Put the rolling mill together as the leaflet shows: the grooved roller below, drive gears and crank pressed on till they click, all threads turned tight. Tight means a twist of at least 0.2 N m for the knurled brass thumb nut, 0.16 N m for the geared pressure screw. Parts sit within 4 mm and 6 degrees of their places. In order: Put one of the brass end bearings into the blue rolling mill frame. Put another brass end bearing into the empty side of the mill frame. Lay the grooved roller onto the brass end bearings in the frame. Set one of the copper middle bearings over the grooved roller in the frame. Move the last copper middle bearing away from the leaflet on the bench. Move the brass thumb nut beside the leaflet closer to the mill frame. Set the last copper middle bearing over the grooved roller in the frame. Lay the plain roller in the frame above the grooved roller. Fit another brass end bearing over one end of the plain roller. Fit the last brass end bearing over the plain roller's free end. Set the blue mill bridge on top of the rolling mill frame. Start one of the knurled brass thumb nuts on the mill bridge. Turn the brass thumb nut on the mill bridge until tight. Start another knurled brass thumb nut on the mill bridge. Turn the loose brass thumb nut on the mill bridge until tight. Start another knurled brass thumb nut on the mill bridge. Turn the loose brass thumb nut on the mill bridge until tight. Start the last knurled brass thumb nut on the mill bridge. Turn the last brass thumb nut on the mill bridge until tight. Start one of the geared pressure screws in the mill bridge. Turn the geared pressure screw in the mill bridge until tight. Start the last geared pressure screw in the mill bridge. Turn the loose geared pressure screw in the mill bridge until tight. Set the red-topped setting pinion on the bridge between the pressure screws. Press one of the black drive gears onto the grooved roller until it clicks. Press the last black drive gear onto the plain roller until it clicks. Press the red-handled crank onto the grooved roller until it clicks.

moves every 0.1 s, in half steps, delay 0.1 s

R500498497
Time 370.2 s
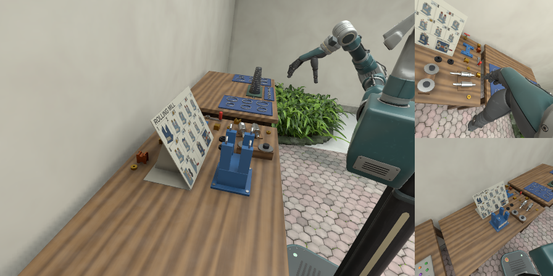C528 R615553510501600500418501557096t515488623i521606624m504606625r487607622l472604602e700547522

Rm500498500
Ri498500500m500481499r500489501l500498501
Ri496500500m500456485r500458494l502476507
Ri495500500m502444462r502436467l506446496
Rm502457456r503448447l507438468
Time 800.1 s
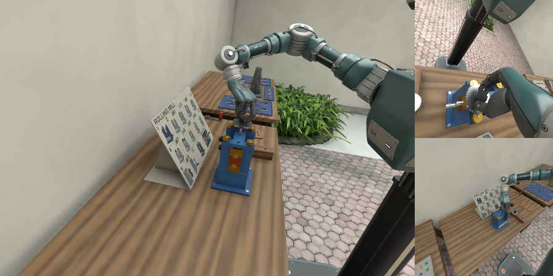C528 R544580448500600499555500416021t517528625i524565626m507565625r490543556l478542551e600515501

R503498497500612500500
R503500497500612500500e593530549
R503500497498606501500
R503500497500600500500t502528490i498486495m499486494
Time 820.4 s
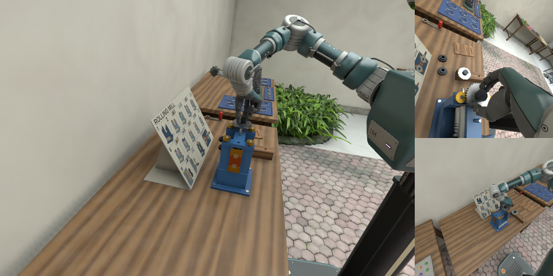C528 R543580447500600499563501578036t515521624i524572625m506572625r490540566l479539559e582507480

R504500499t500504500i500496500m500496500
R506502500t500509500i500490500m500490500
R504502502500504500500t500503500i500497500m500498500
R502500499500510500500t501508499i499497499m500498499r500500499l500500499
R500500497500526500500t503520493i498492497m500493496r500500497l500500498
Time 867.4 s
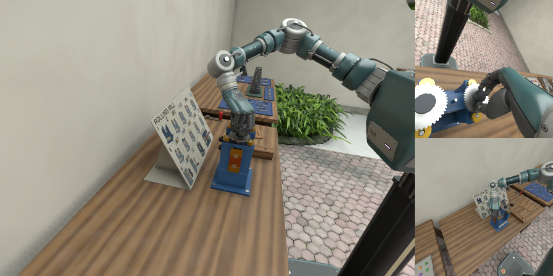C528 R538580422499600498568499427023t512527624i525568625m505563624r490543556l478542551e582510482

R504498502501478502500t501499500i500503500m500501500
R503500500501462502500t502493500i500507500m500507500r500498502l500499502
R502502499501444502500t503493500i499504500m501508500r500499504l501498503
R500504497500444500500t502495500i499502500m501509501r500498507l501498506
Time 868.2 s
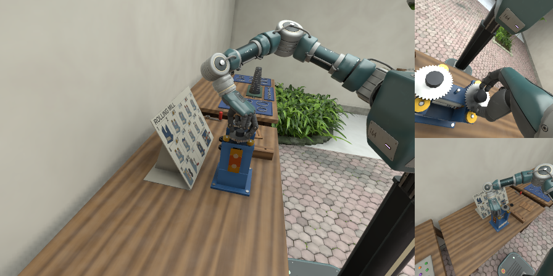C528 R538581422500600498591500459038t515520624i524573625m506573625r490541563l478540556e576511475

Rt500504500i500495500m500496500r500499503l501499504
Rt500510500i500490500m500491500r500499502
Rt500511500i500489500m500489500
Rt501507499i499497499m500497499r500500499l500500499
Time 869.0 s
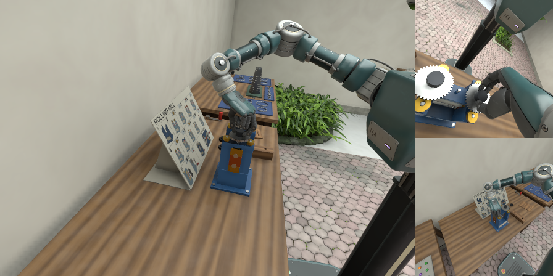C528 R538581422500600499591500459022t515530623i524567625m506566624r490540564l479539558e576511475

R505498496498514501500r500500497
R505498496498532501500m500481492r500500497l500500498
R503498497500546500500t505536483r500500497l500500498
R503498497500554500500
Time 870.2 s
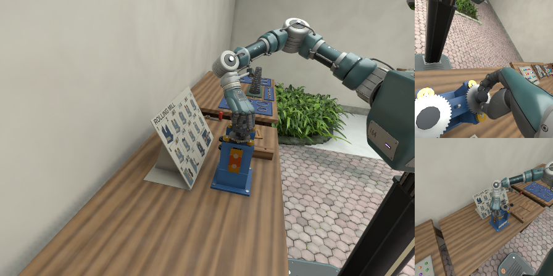C528 R538580422500600498554498416019t506530623i525563625m507566625r490542556l478541551e585509486

Rt500504499i500497499m500499500r500499500
R506496500t496500499i501498499m501503500
Rt496499499i500499499m501504500
R503496500t498499499i500500499m501504500
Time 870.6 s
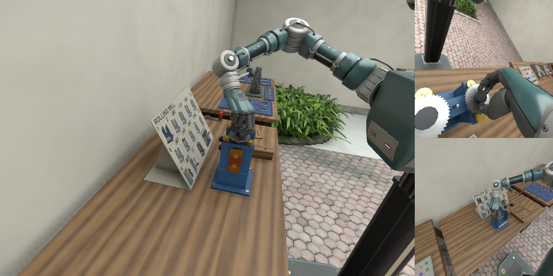C528 R538580422499600498553498415022t506528623i526565625m507566625r490541556l478541551e585509486

R502496499t500498500i500501500m500504500
R500492497t504492500i500507500m500507500r500500503l500499502
R500486497t507492501i499509500r500499504l501498505
R502476499t507494502i498507501m499503501r499501505l500499504
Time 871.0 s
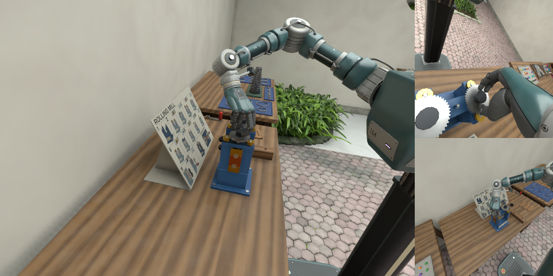C528 R538579422499600498553498415032t507523623i526569625m508572625r490541558l478541552e586509486

R503464497t506498502i498503501m499500501r500499506
R503454497t504500501l500500502
R503448497i500499500
R502454499r500500502
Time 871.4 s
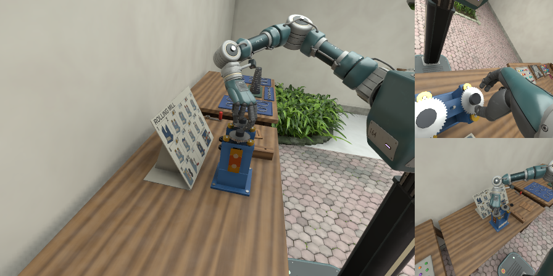C528 R538572422499600498553498415039t514520625i524574626m507574626r490540564l478540556e587506486

R500474497l500500502
hold
Rr500500501
Rt501500500l501500501
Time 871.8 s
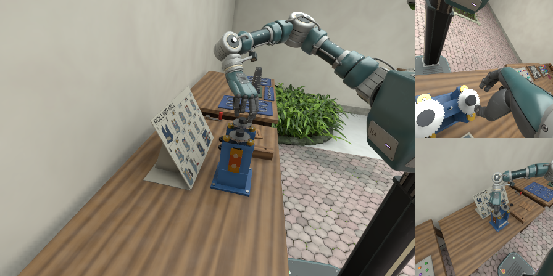C528 R538567422499600498553498415038t514520624i524573626m507574626r490540566l478540558e588504486

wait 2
Rl500499501 B502497499
B506489498
B512480496
B518470494
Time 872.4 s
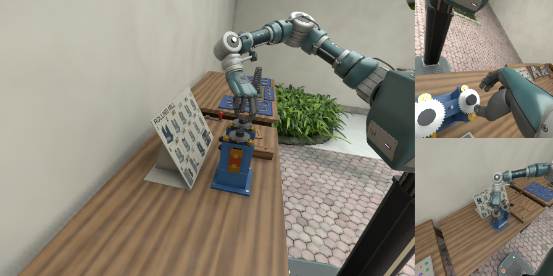C528 R538567423499600498553499415038t515520624i524573626m507574626r490540566l479539559e588504487

B523462491
B526456490
B529451489
B531448488
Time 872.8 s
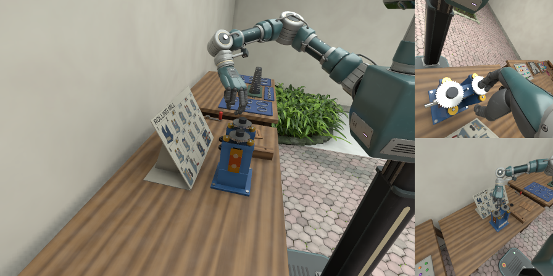C528 R531567442499600498551498414038t515520624i524573626m507574626r490540566l479539560e583505504

B532446488
B532446488
B531447488
B530450489
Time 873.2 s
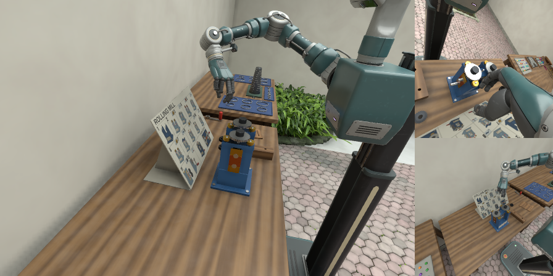C528 R523567469499600498548498412038t515520624i524573626m507574626r490540566l479539560e577504529

B527455490
B523461492
B518469493
B513477495
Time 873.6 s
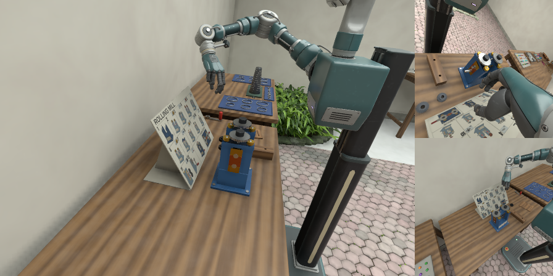C528 R516567494499600498546498411038t515520624i524573626m507574626r490540566l479539560e572504552

B508487496
hold
hold
hold
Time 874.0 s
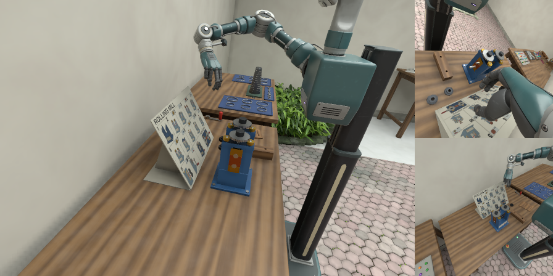C528 R515567502499600498545498410038t515520624i524573626m507574626r490540566l479539560e571504560

hold
hold
hold
hold
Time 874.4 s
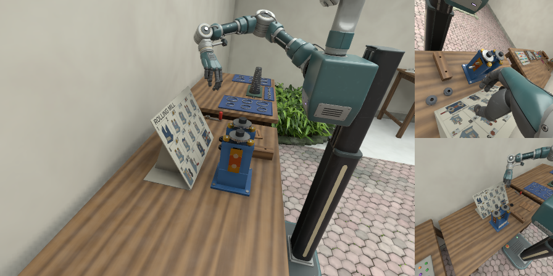C528 R515567501499600498545499411038t515520624i524573626m507574626r490540566l479539560e571504559

hold
R502506517t500501500i500498500m500498500
R499516541t500504499m500498499
R494528569t501514498i499493499m499493498r500501498l500501498
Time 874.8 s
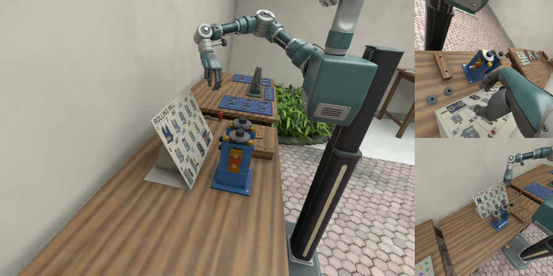C528 R515567502499600498545499411038t515520624i524573626m507573626r490540566l479539560e571505560

R487534583500496500500t500503500i499498500m500498500r500501500l500501500
R482538582498478501500t501510498i499494499m500494499r500500498l500500499
R480536571497454503500t499495501i500502500m500502501r500500501l501500501
R479528552495430504500
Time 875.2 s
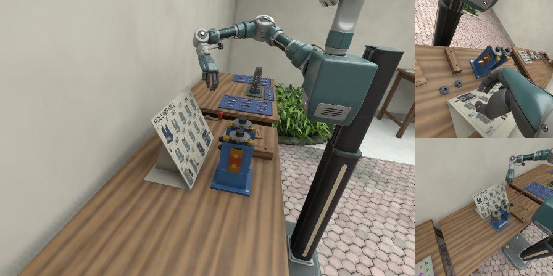C528 R512574519499600497549498413025t516528624i523568625m506569625r490541565l478539559e572511564

R480522538494412505500r500500501e442526455
R482516529492404507500e440520449
R484514524491402505500e449516451
R484514524491404505500t500499500e456514456
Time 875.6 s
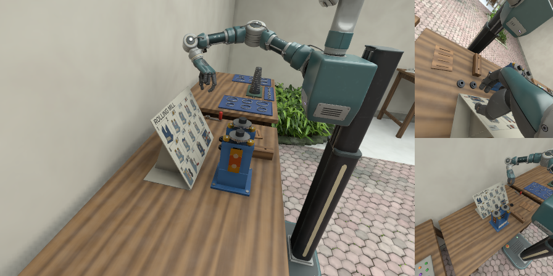C528 R507580528498600491588498453031t515524624i523570625m506570625r490540566l479539559e562516556

R481516524494404505500
R480516523494404505500
R479516521492402507500
R479518518492402507500
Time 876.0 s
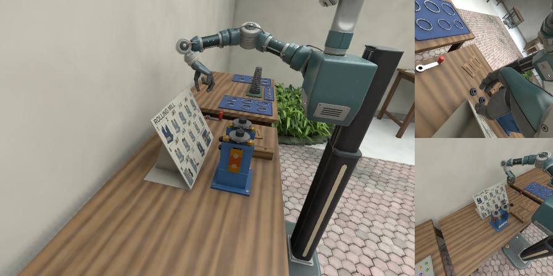C528 R504583534501599485598502518032t515524624i523570625m506570625r490540566l479539559e555518549

R477518520492402507500
R476516518492404507500e504488502
R476516518492404507500e512486511
R475516517492404507500e519488518
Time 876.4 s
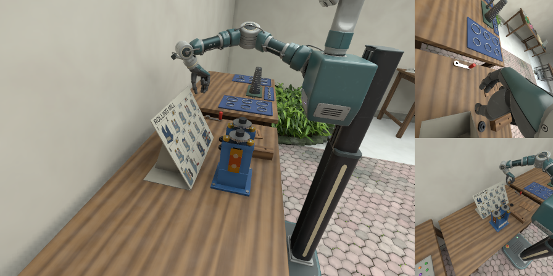C528 R499587538508598482565509576032t515523624i523570625m506570625r490540566l479539559e555517549

R473518515492404507500
R472520514492404507500
R472518514492404507500
R472518511491404508500
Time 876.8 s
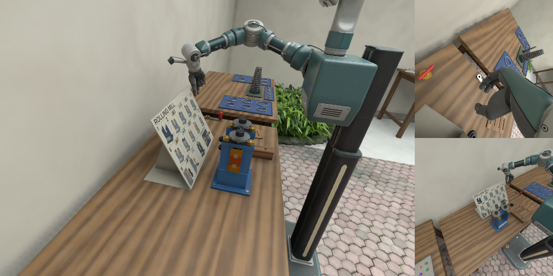C528 R493591542515598485503515599032t515523624i523570625m506570625r490540566l479539559e560515554

R471518509491406508500
R473518508490406506500
R473518508491404505500e534520536
R471520507490404506500e530524532
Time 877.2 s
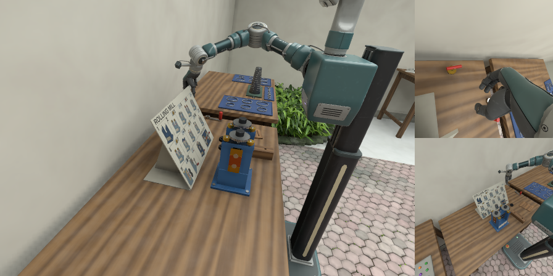C528 R487595545519598490440519578032t515523624i523570625m506570625r490540566l479539559e567518562

R467522505490406506500
R453530507491420505500
R434540507494438505500
R420550503495464504500
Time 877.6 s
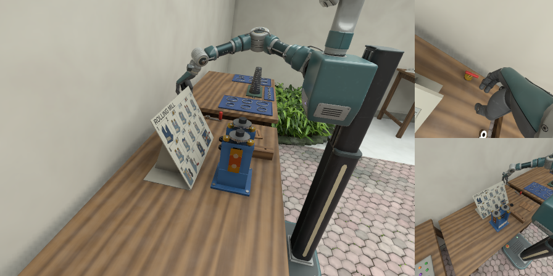C528 R480600547519598497405519525032t515523624i523570625m506570625r490540566l479539559e570524567

R418552497
R435548493
R455538491
R479522494
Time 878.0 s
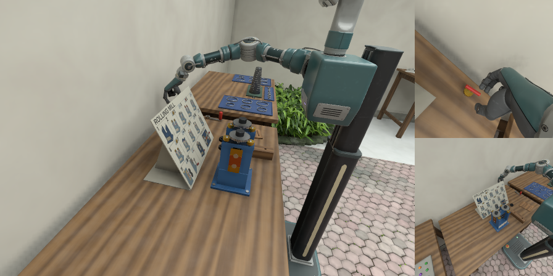C528 R464610548518598499402518509032t515523624i523570625m506570625r490540566l479539559e559535557

hold
hold
hold
hold
